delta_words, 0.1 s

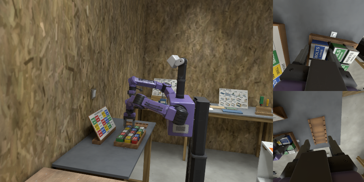R -20 462 2155, 0 100 0, 22 0 97, 64. L -31 619 1900, 0 100 0, 98 0 -22, 64. Base. Camera 682, 1 16 99, 100 -5 0

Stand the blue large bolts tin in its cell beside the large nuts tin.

R right 0 L right 1 up 17 tipaway 0 close 8 B500500500
